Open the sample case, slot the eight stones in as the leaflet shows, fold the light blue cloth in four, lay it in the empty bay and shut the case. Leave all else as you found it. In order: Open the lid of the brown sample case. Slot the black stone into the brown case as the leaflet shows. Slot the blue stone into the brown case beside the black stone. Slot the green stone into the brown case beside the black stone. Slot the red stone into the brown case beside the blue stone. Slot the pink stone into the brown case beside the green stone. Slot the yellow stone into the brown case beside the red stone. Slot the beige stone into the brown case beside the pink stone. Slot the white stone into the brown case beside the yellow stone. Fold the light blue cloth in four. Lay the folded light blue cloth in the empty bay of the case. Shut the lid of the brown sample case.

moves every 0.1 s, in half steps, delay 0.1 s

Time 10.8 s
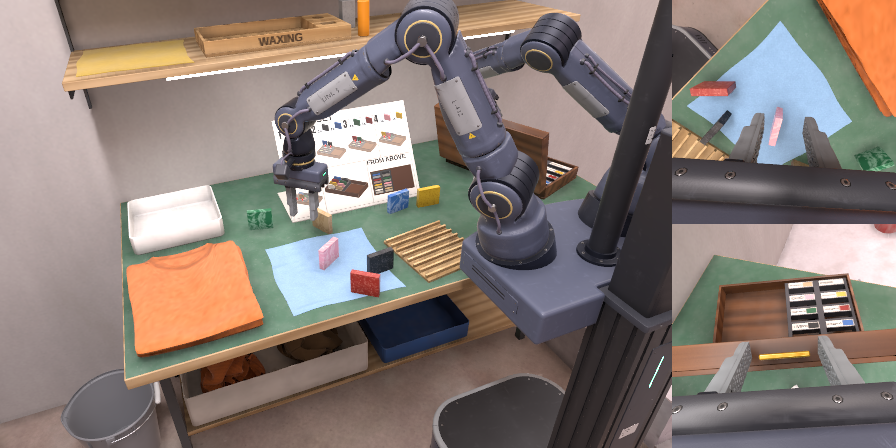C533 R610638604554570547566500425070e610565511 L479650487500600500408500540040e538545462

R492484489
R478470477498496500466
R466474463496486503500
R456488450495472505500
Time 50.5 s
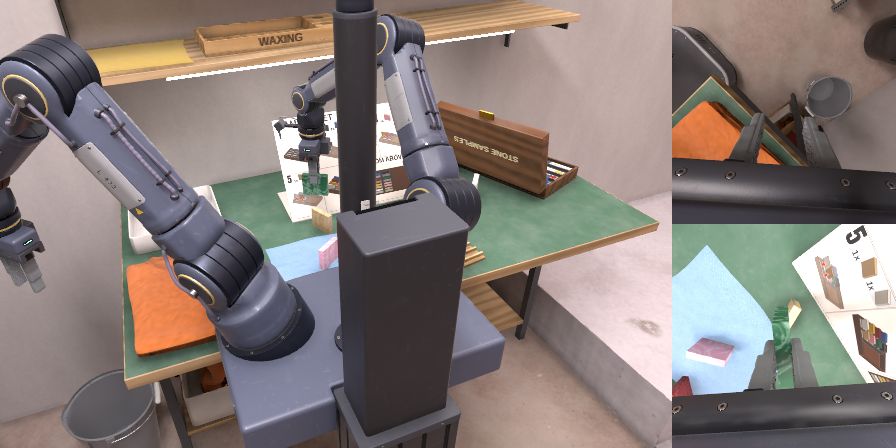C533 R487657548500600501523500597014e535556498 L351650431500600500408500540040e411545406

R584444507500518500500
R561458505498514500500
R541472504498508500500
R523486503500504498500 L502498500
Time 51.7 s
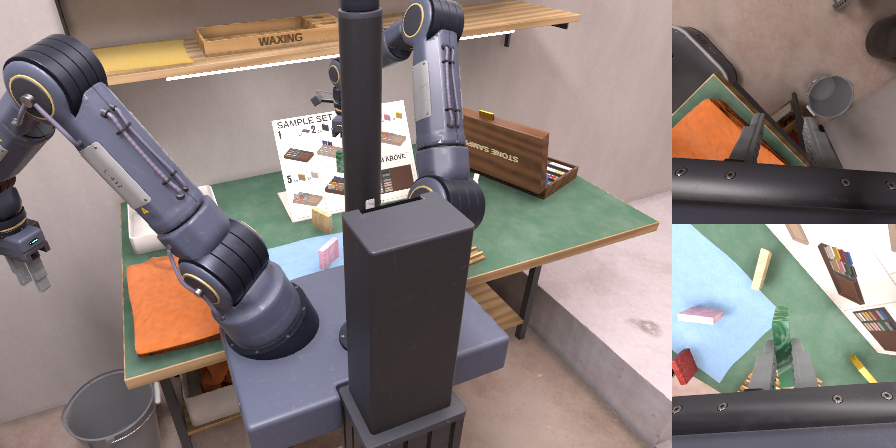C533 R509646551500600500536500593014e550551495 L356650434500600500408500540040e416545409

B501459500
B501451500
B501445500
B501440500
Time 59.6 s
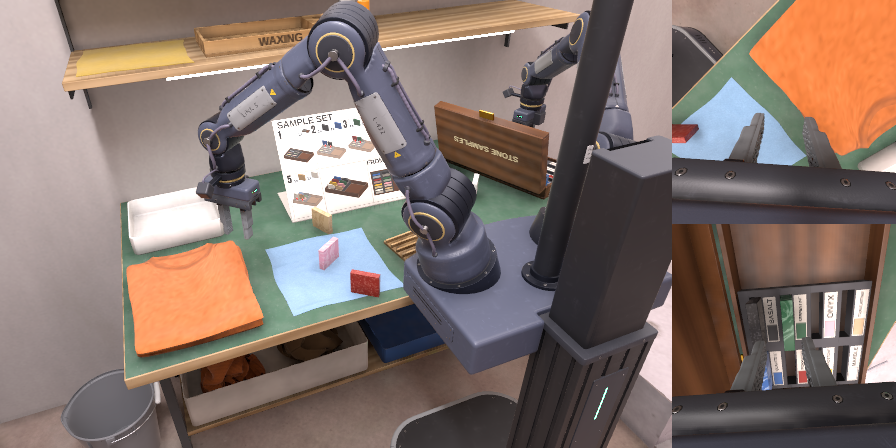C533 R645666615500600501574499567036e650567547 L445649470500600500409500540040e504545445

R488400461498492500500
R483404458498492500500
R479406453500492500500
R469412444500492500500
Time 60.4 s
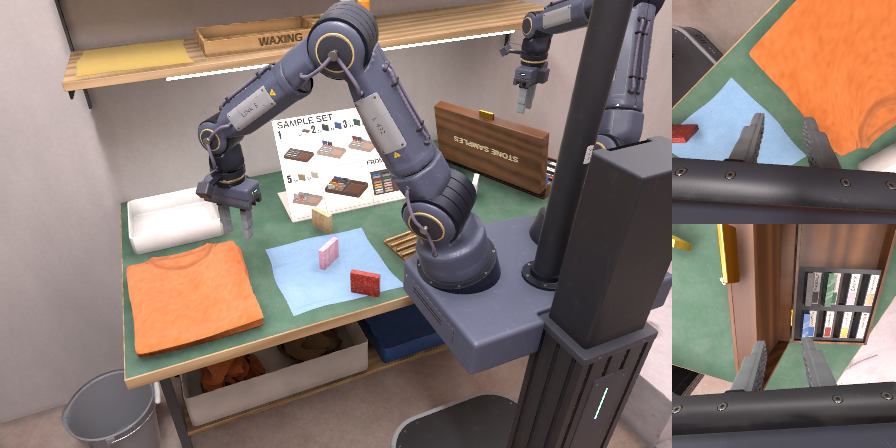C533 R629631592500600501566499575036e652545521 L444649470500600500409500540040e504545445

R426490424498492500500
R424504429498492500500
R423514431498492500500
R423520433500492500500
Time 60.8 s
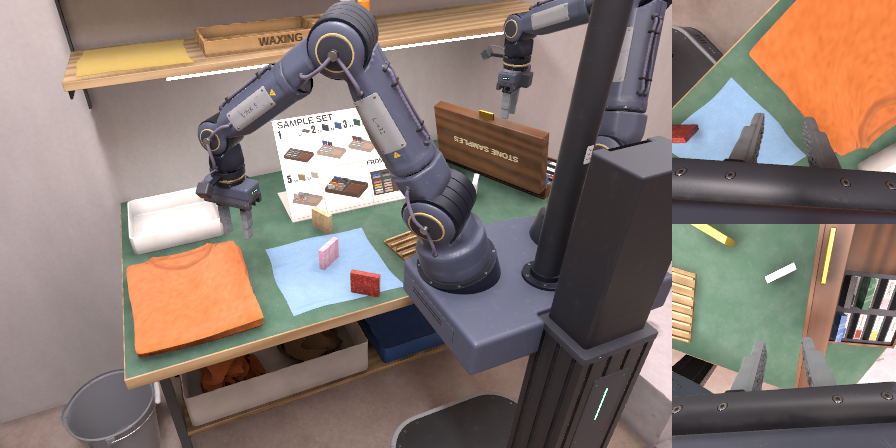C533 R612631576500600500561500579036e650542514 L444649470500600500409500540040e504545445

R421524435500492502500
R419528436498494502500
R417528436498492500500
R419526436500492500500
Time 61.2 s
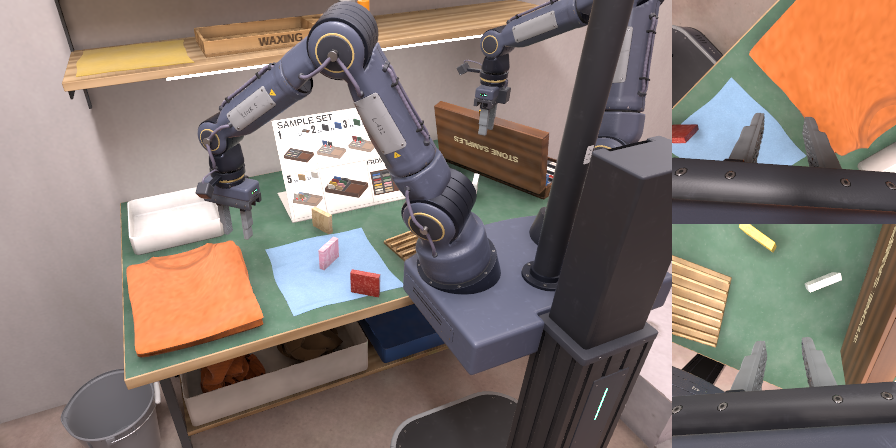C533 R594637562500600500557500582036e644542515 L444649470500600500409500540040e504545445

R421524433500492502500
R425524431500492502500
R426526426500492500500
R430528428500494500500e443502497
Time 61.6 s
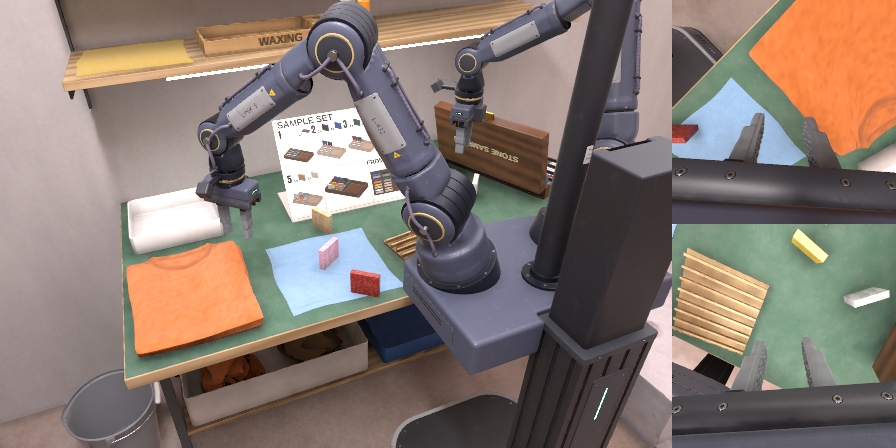C533 R576643547500600501552499586036e634542516 L444649470500600500409500540040e504545445

R432528428498494502500e442504493
R432526424498492502500
R433526423500492500500
R433528423500492500500
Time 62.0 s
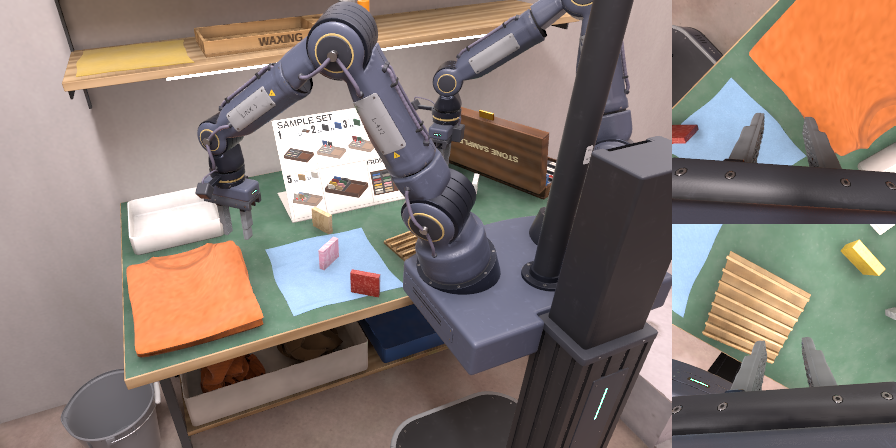C533 R560649531500600500547500588036e620543514 L444649470500600500409500540040e504545445

R433530423500492502500
R435530423500492502500
R436528425500492502500
R433530423498492500500
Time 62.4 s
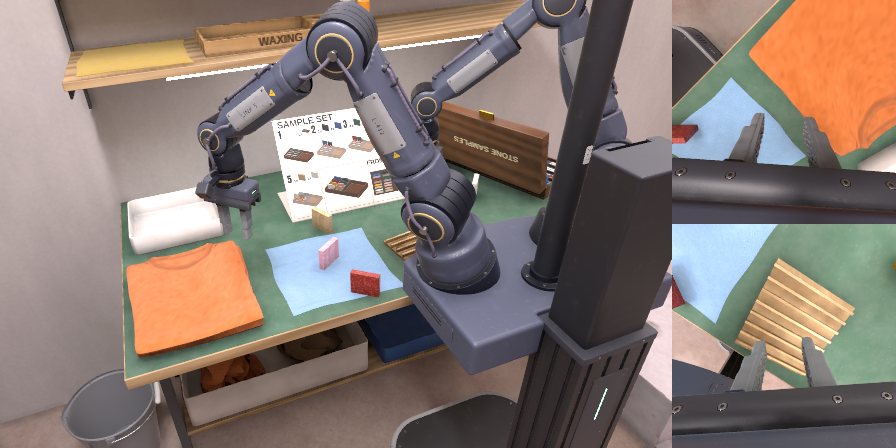C533 R545656515500600501541499591036e605547510 L444649470500600500409500540040e504545445

R435530423498492500500
R438532425500494502500
R438532425500494502500
R435534421500492502500
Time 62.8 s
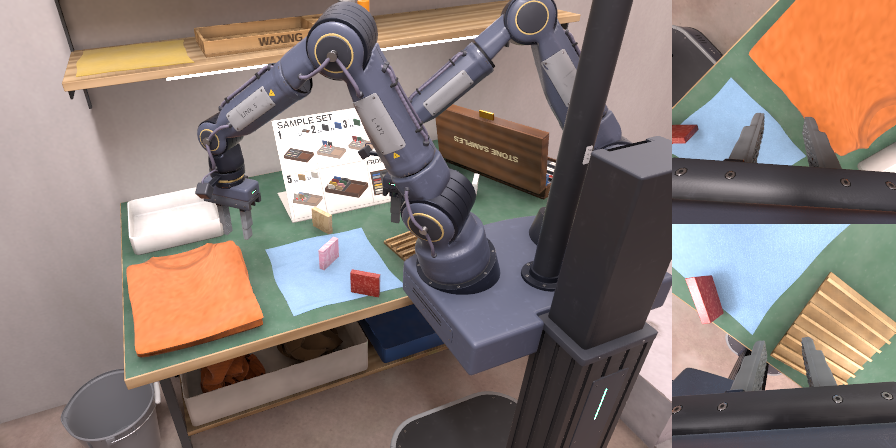C533 R530664498500600500537500593036e589554503 L444649470500600500409500540040e504545445

R438536425500492502500
R438540425500492500500
R445540434500494500500
R457538446
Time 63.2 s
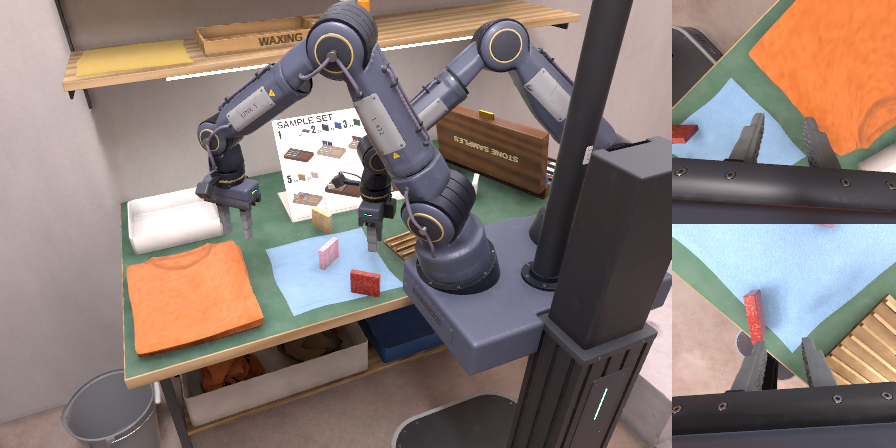C533 R516672482501600501531499595036e576565494 L444649470500600500409500540040e504545445

R472532464498498502500
R485522482
R497508492
R502500498
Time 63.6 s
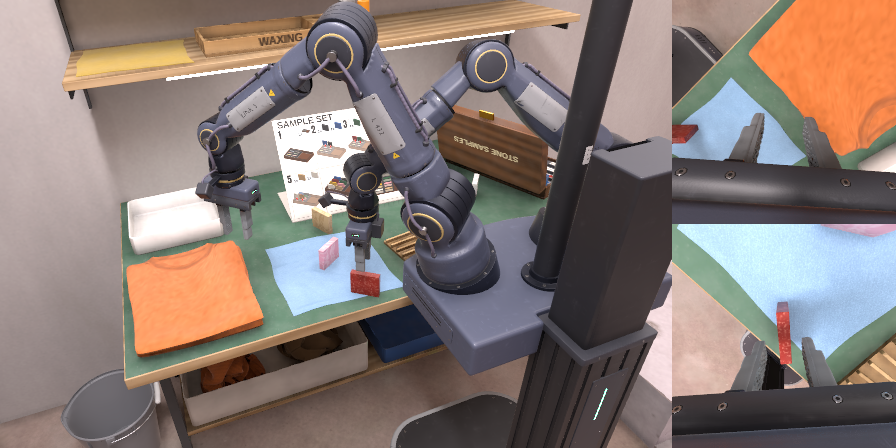C533 R511678477500600500531500595036e571570491 L444649470500600500409500540040e504545445

hold
hold
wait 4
R506514499500502500500
R510532498
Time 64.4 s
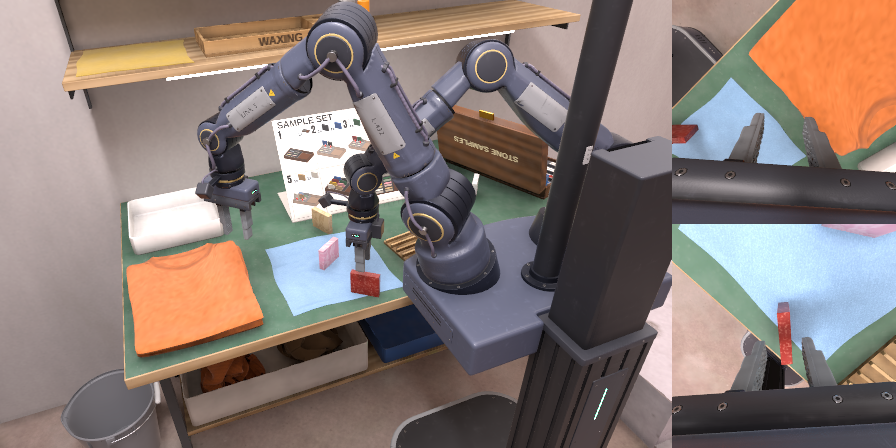C533 R511678477500600500531500595036e571570491 L444649470500600500409500540040e504545445

R510542498500502500500
R506544499
R502534500
R502524500500502500464
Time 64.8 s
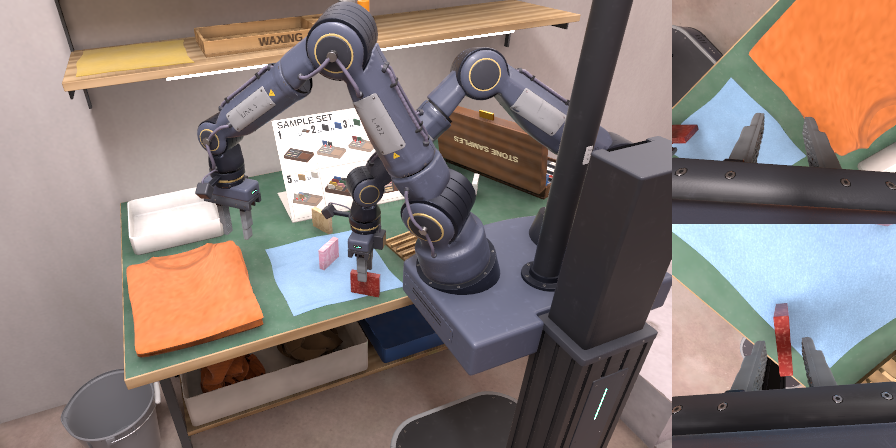C533 R513687477500600500532500595036e568575490 L444649470500600500409500540040e504545445

R502514500
hold
R502500500
hold
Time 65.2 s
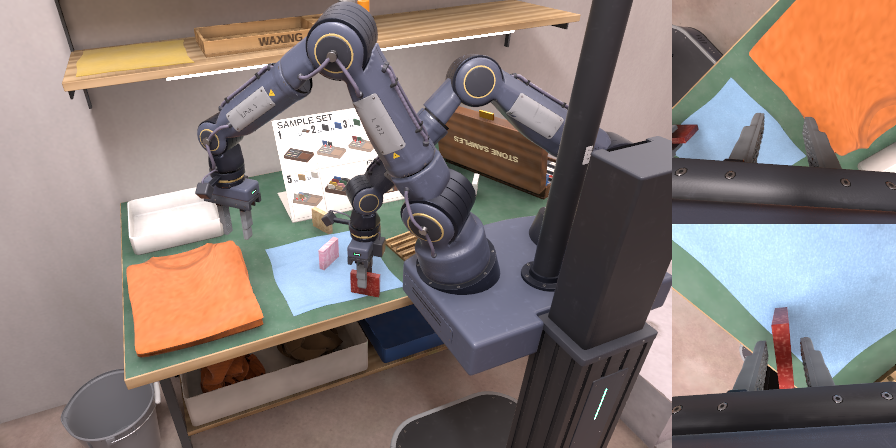C533 R512690477500600500533500594019e567576490 L444649470500600500409500540040e504545445

hold
hold
hold
R507476503
R514452510
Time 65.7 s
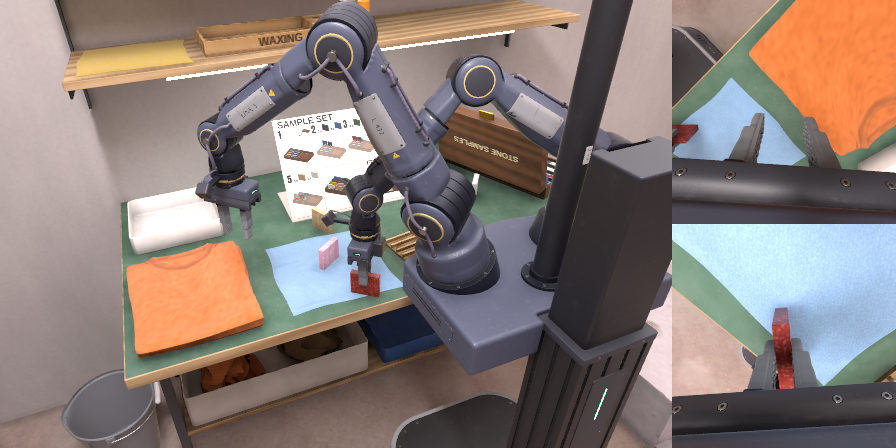C533 R513690478500600500533500594014e568575490 L444650470500600500409500540040e504545445

R529432532500502502500
R549424553500506500500
R564426571500508500500
R569436578502508500500
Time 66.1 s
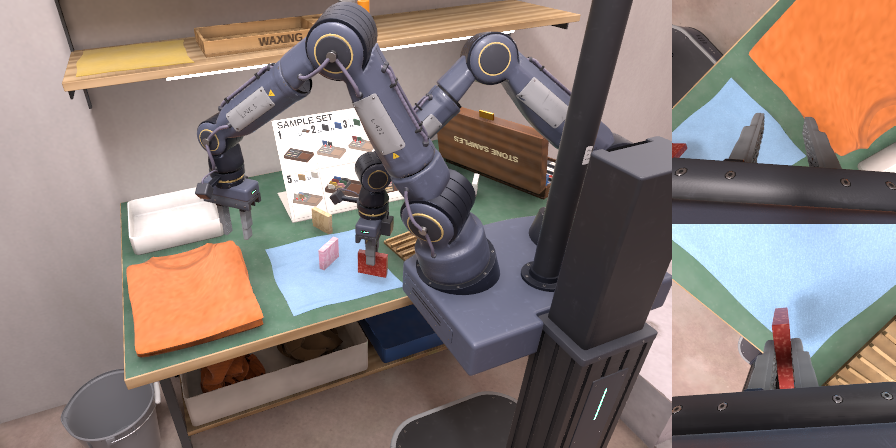C533 R520675486499600500536501593014e580561497 L444649470500600500409500540040e504545445

R574440584502508500500
R576442583500508498500
R578444587500508498500
R578448585500508500500
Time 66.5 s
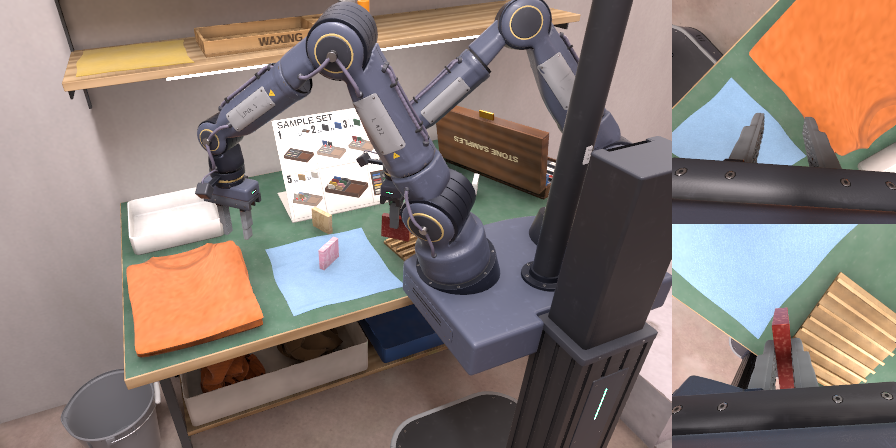C533 R536662505499600500541500591014e598550507 L444649470500600500409500540040e504545445

R578450585500508500500
R580452585500508498500
R582452584502508498500
R584452584502508500500
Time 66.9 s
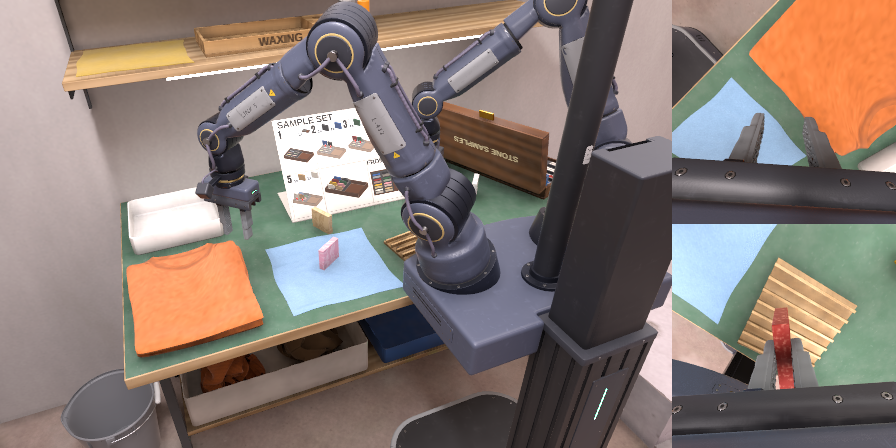C533 R553652523500600500547500589014e617544512 L444649470500600500409500540040e504545445

R583454580500508500500
R589454579500508500500
R591456575500508500500
R594456572500508500500
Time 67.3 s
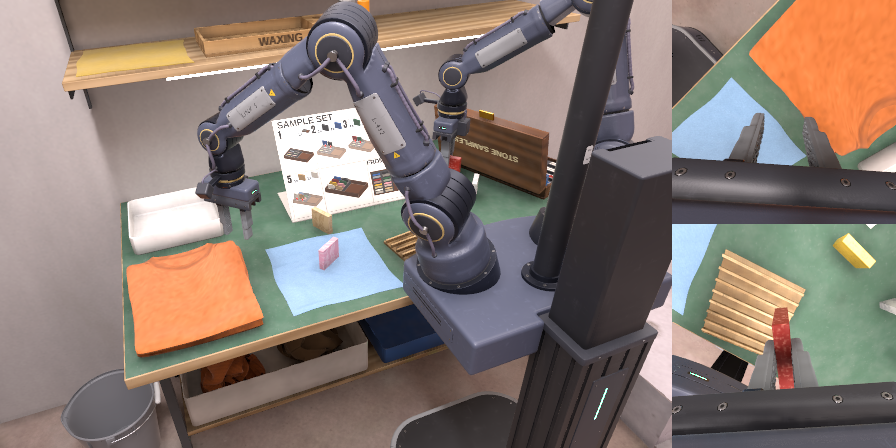C533 R572642541499600500552501586014e635541513 L444649470500600500409500540040e504545445

R596456568502510498500
R599456566502510498500
R599456562500508500500
R597454562500508500500
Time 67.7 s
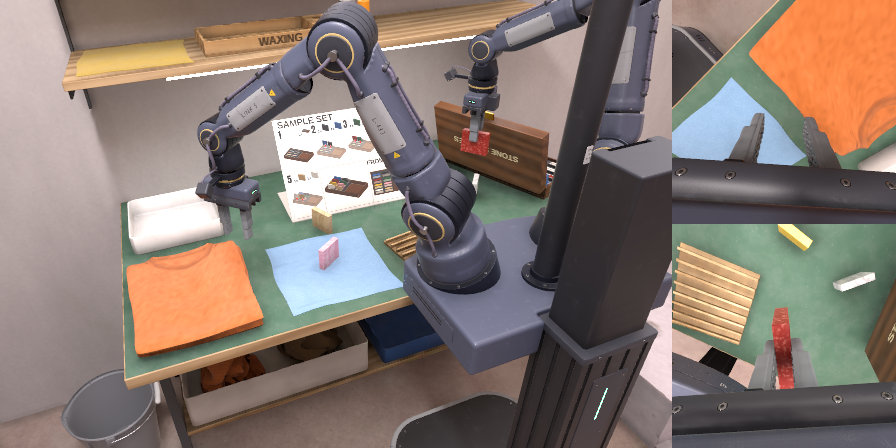C533 R593633555500600500558500582014e648540509 L444649470500600500409500540040e504545445

R598452568502508500500
R596456570500508498500
R596464574500508498500
R597476576500508500500
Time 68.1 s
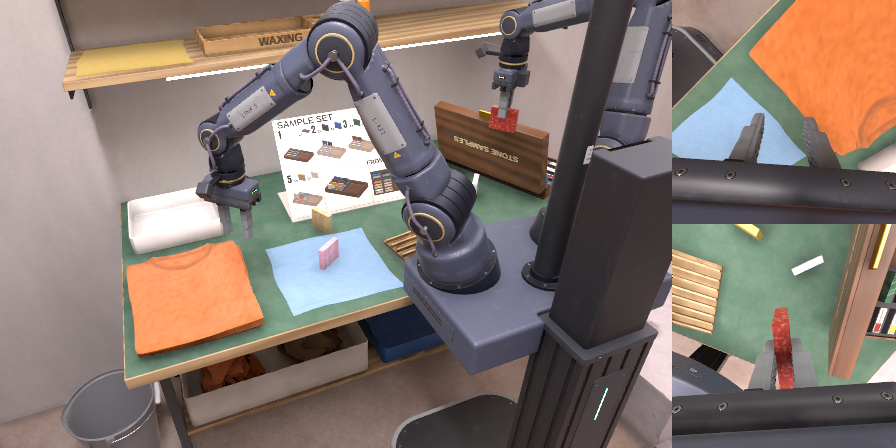C533 R615623571500600500563500578014e654540508 L444649470500600500409500540040e504545445

R594496572502508500500
R598514572502508500500
R593540567502508500500
R584564560500508500500
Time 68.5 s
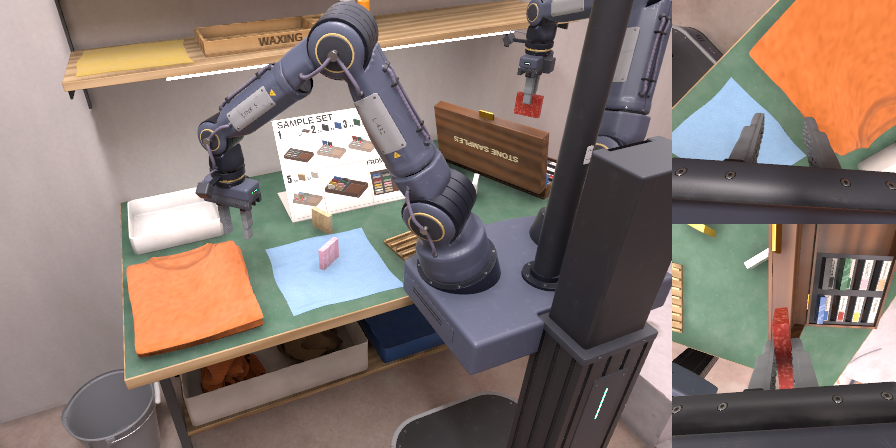C533 R636624586499600500567500574014e655543515 L444649470500600500409500540040e504545445

R574584549500508500500
R565596541502508500500
R556604532502510500500
R548610525502510500500
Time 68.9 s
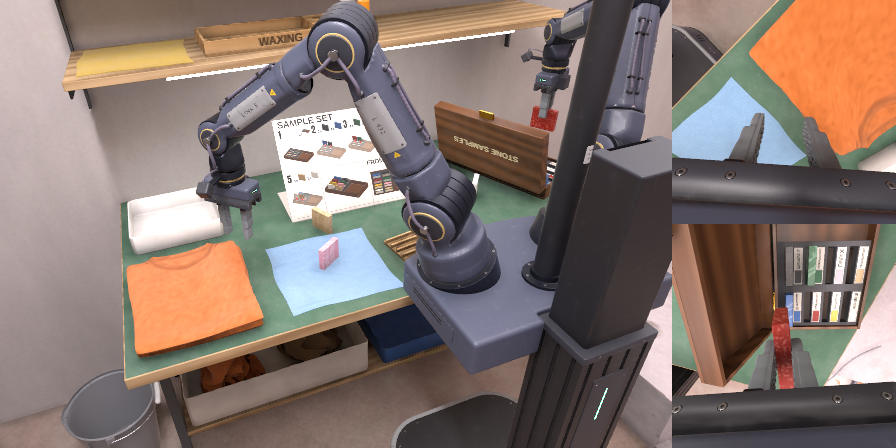C533 R651643597499600500572501570014e655551528 L445649470500600500409500540040e504545445

R540612520502508500500
R531610515500506500500
R518594509
R509578505
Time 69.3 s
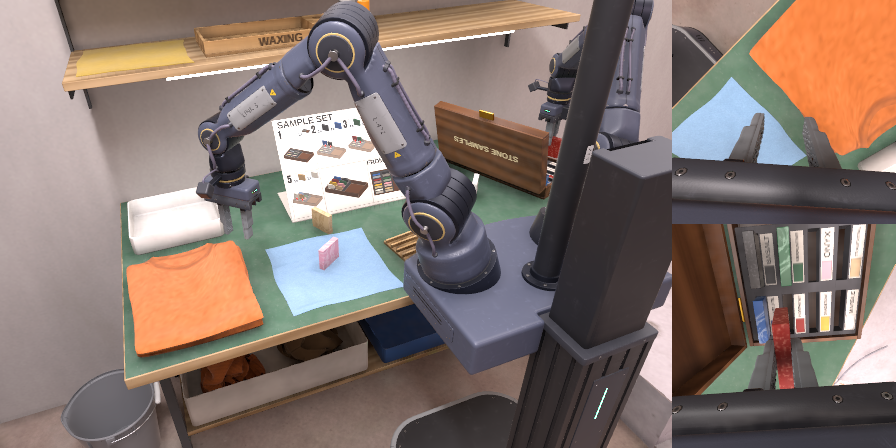C533 R660667601500600499575501566014e656562541 L445649470500600500409500540040e504545445

R502556500502500500500
R500538498
R500518498
R500504498
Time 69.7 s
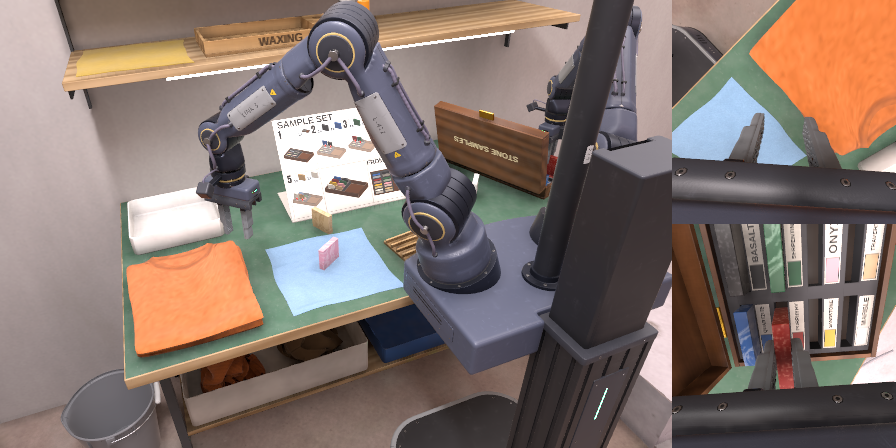C533 R661679602500600500575500566014e656567545 L445649470500600500409500540040e504545445

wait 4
R500498498
hold
R499498496
hold
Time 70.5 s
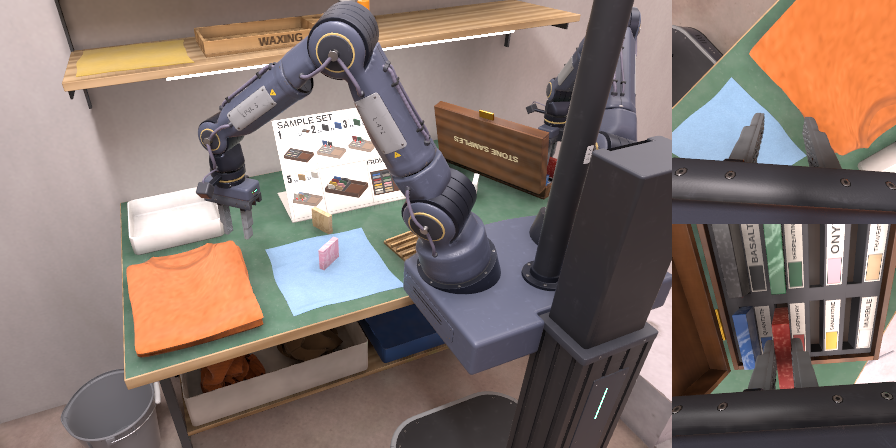C533 R660679602500600500575500566014e656567545 L445649470500600500409500540040e504545445

hold
hold
R500504500
R500512502502500502500
R500514500
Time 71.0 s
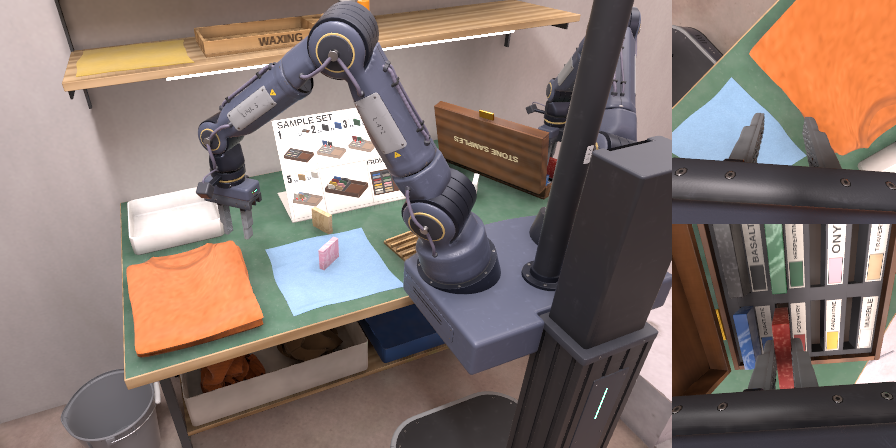C533 R660680602500600500575500566014e656568546 L445649470500600500409500540040e504545445

R502514498
R500518498
R500522500
R500522500
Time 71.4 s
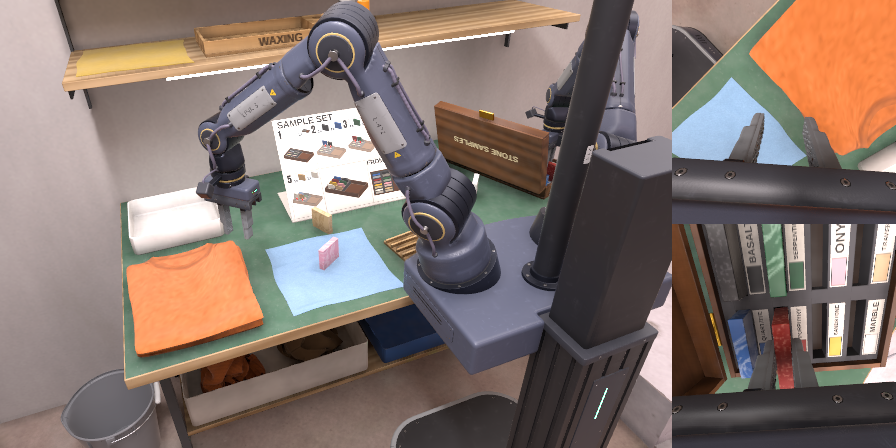C533 R660685602499600501575500566014e657570547 L445649470500600500409500540040e504545445

R502520498
R502510498
R500502498
hold
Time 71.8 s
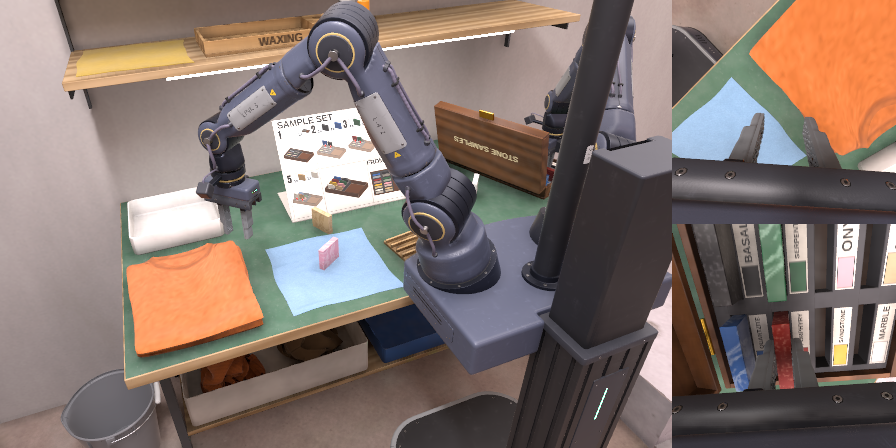C533 R660688602499600501575500566014e657572549 L445649470500600500409500540040e504545445

hold
R500500498500500500522
hold
hold
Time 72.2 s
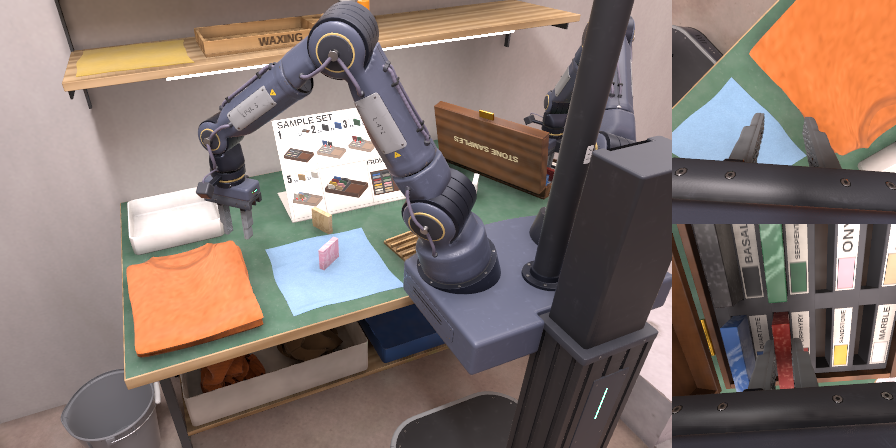C533 R660688602500600501575500566014e656572549 L445649470500600500409500540040e504545445

hold
hold
hold
R502494498
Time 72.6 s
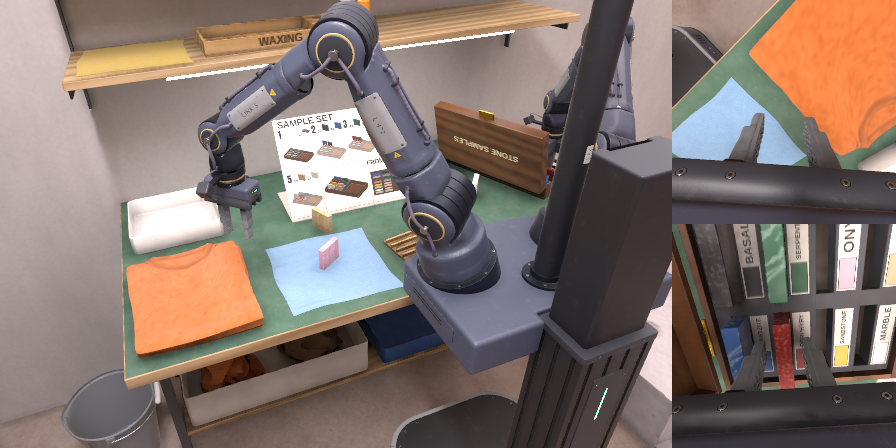C533 R660689602499600501575500566036e656572549 L445649470500600500409500540040e504545445

R502474500
R502450500
R495426497500496500500
R489410494500488500500
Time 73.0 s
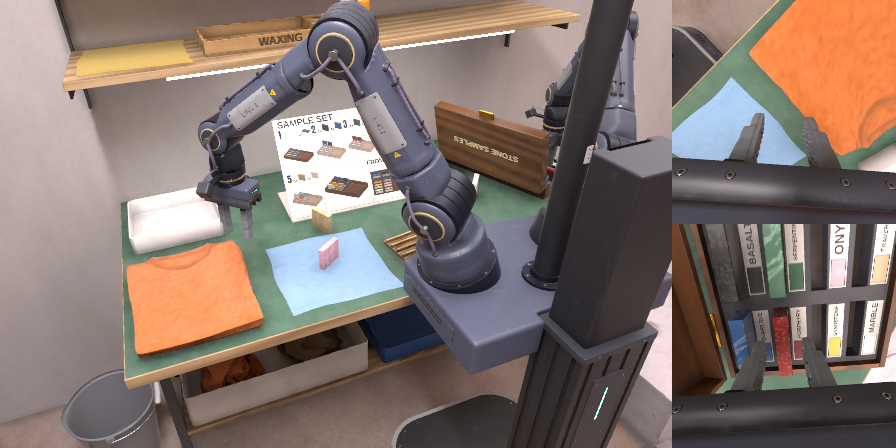C533 R660679602499600501575500567036e656566544 L445649470500600500409500540040e504545445

R479392493500480500500
R470384488500474500500
R459380484500470500500
R450384479498470500500
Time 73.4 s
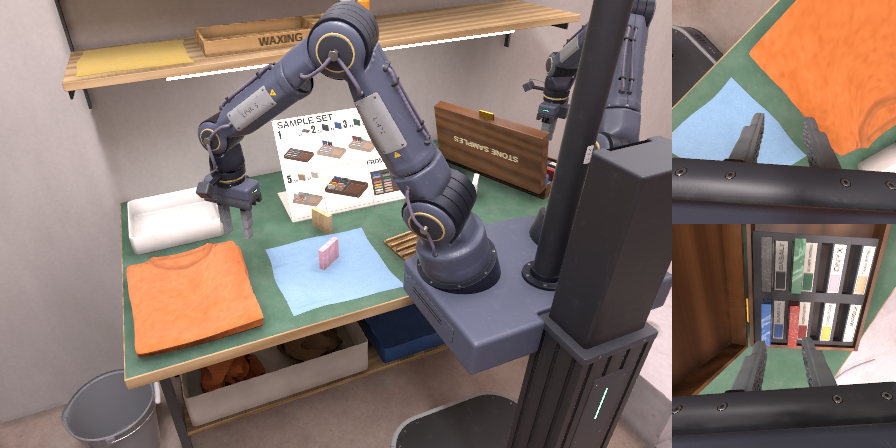C533 R653654600499600501561499579036e656554532 L445649470500600500409500540040e504545445

R441396473498470500500
R428404467500470500500
R416428456500470500500
R401448449498470500500
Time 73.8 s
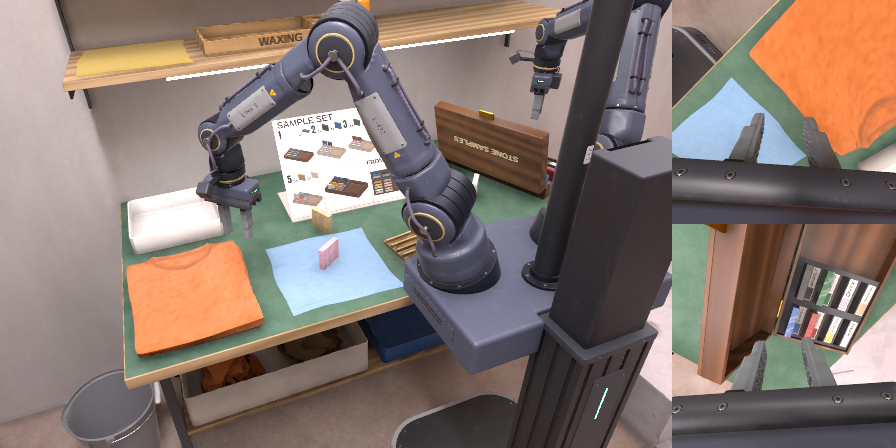C533 R637634593499600501541499591036e655546521 L445649470500600500409500540040e504545445

R394472440498470500500
R393494438500470500500
R397514437500472500500
R397526435500470500500
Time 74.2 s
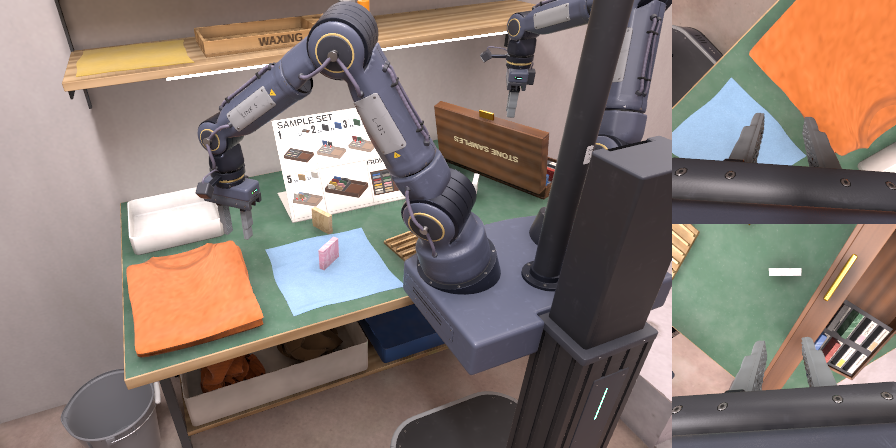C533 R613632580500600501519499598036e651544517 L444649470500600500409500540040e504545445

R397530435500470500500
R399532439498472500500e455500511
R395534435498470502500
R399532437500470502500
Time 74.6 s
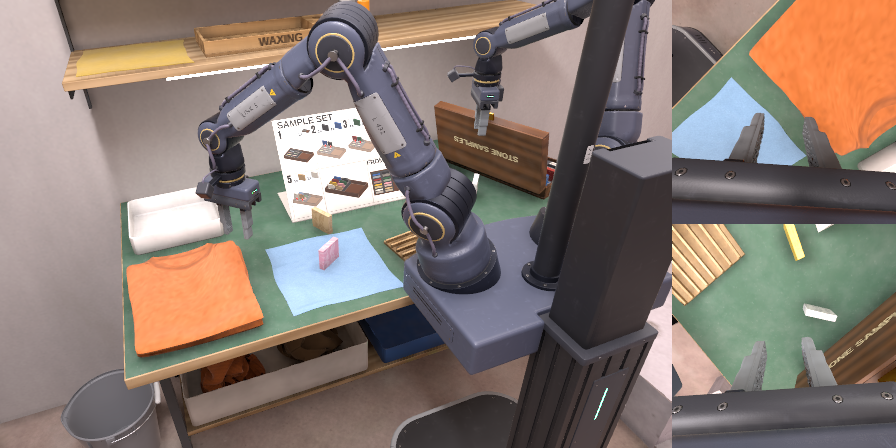C533 R590639566500600500497500600036e641544519 L444649470500600500409500540040e504545445

R397532437500470500500
R397532437500470500500
R397532437500470502500
R399534435500470502500
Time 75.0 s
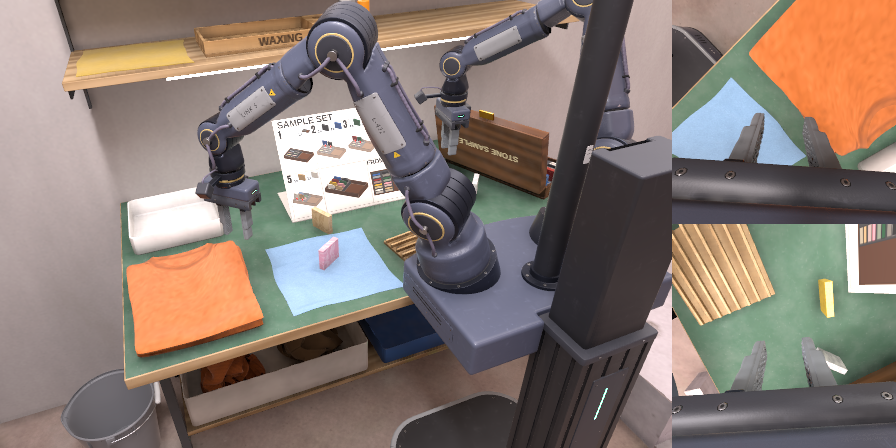C533 R566646553500600500473500596036e627547523 L444649470500600500409500540040e504545445

R401532438500472502500
R399532439500472500500
R399534437500470500500
R399536435500470502500
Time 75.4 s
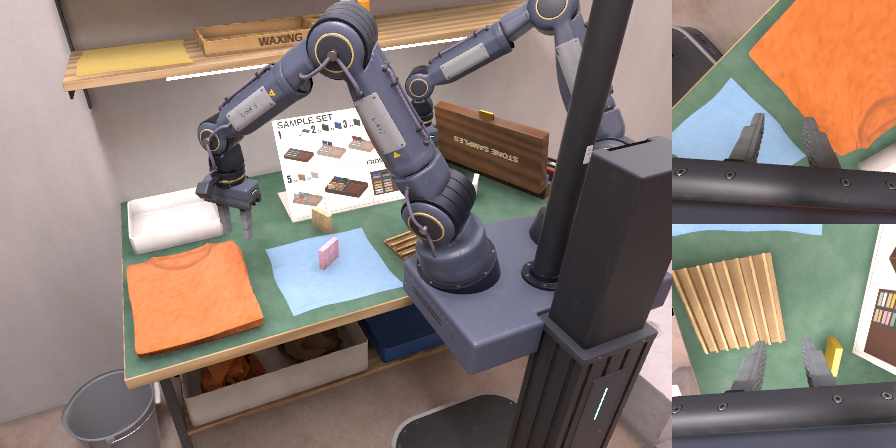C533 R543654539501600500453500588036e608554525 L444649470500600500409500540040e504545445

R399534437500470502500
R399534439500470502500
R399536439500470502500
R402536440500472500500
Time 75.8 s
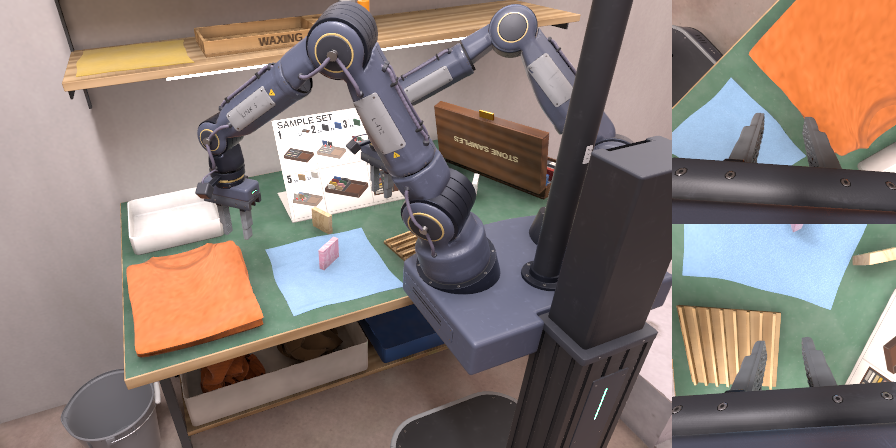C533 R520662526500600500434500575036e588565521 L444649470500600500409500540040e504545445

R399538437500470502500
R404540440500472502500
R411542445500474502500
R422542453500480502500
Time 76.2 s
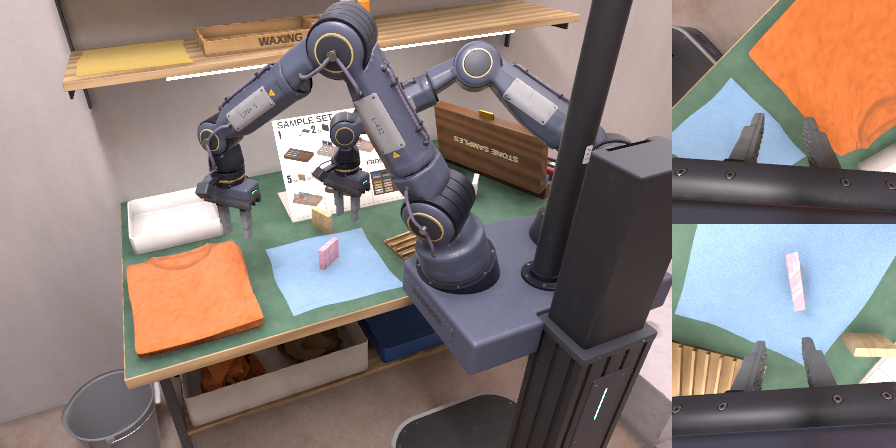C533 R498672513501600500419501559036e570582513 L444649470500600500409500540040e504545445

R446534466500488502500
R468526479
R487512492
hold
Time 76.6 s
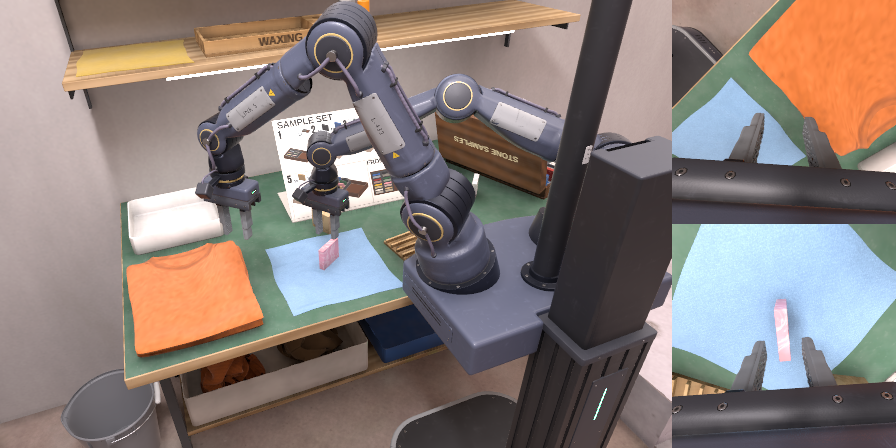C533 R490678508500600500416500555036e564593508 L444649470500600500409500540040e504545445

R502498500
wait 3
R504498499
hold
R504498501
hold
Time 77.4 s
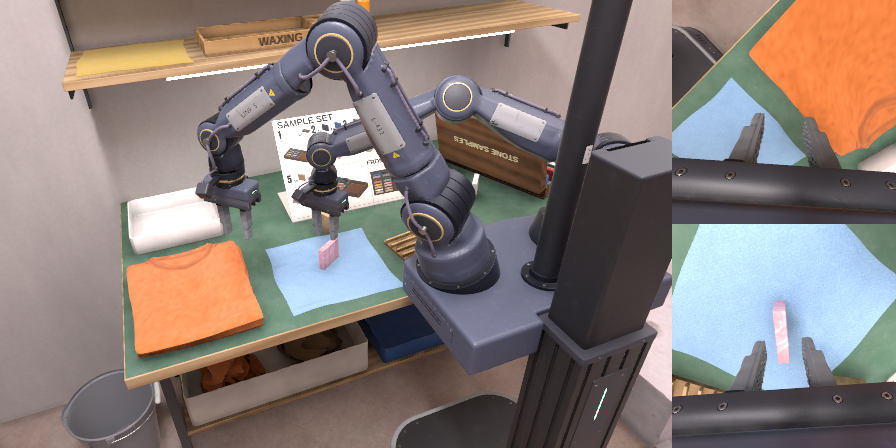C533 R490678508500600500416500555036e564592508 L444649470500600500409500540040e504545445

hold
hold
R508514497
R510530496
R508540499
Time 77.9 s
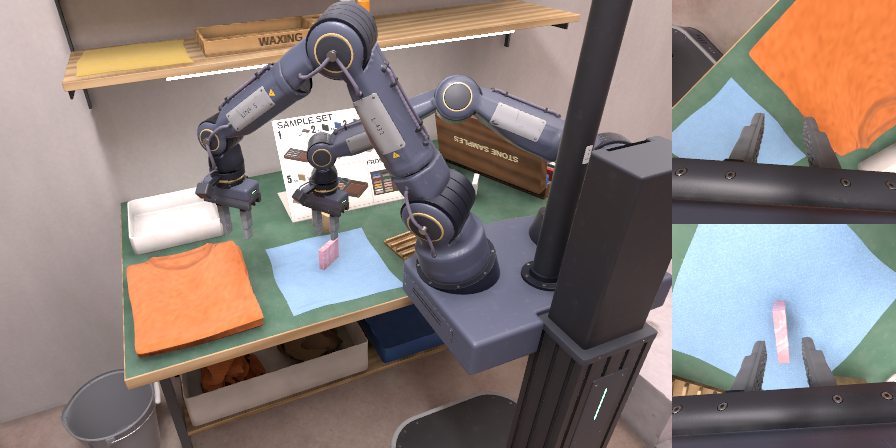C533 R490680508500600500416500555036e564593509 L444649470500600500409500540040e504545445

R506540499
R504534499
R504524497500500500464
R502512500
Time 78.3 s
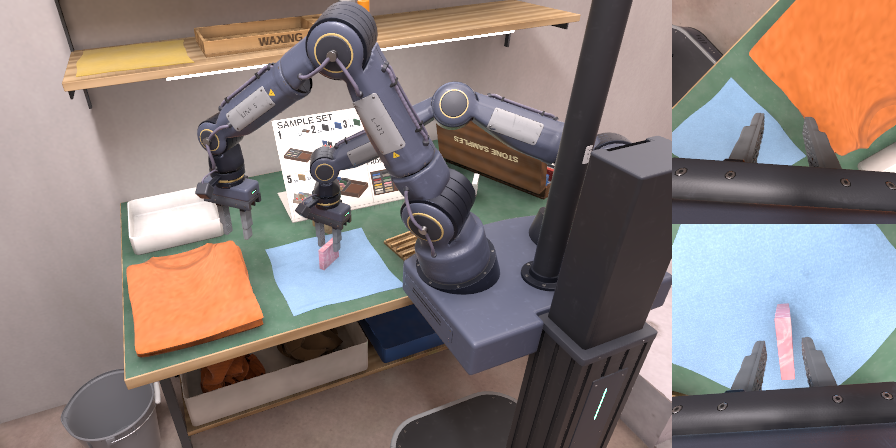C533 R491688508500600500416500555036e563597509 L444649470500600500409500540040e504545445

R502506500
hold
hold
hold
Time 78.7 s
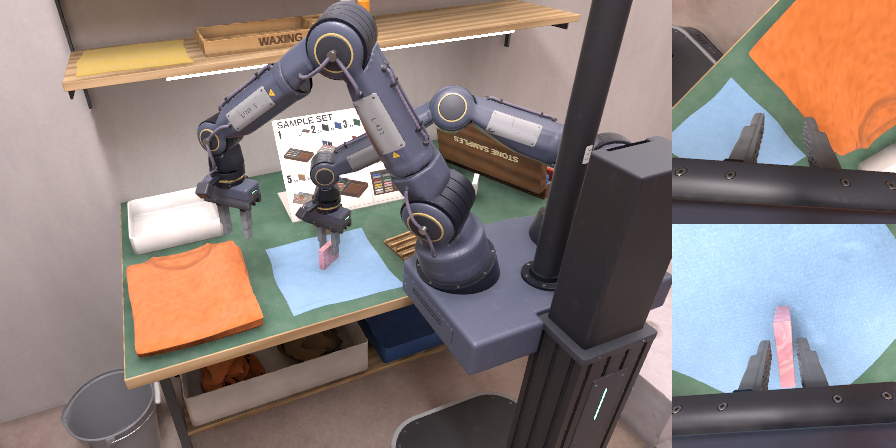C533 R491690508500600500416500555015e562598509 L444649470500600500409500540040e504545445

hold
hold
hold
R508474501
R519450505500502500500
